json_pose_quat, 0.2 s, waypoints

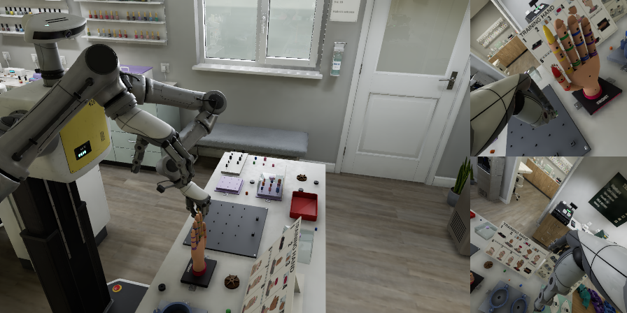R 515 -259 572, 0 0 -100, 100 0 0, 104, tips 9 -10 133, 25 112 135, 7 113 135, -11 113 131. L 454 94 133, 1 0 -100, -100 8 -1, 0, tips 18 -45 133, 18 -57 135, 7 -49 68, -11 -46 60. Base. Camera 811 -812 951, -20 85 -49, 97 24 1
{"right": {"position": [0.515, -0.259, 0.572], "rotation": [0.001, -0.707, -0.707, 0.001], "gripper": 0.104, "thumb": [0.009, -0.010, 0.133], "index": [0.025, 0.112, 0.135], "middle": [0.007, 0.113, 0.135], "ring": [-0.011, 0.113, 0.131]}, "left": {"position": [0.454, 0.094, 0.133], "rotation": [0.005, -0.678, 0.735, -0.004], "gripper": 0.000, "thumb": [0.018, -0.045, 0.133], "index": [0.018, -0.057, 0.135], "middle": [0.007, -0.049, 0.068], "ring": [-0.011, -0.046, 0.060]}, "base": [0.000, 0.000, 0.000]}

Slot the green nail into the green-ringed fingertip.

{"right": {"rotation": [0.001, -0.707, -0.707, 0.000]}, "left": {"position": [0.476, 0.081, 0.170], "rotation": [0.008, -0.685, 0.729, -0.006], "thumb": [0.020, -0.069, 0.122], "index": [0.023, -0.032, 0.122], "ring": [-0.011, -0.046, 0.061]}}
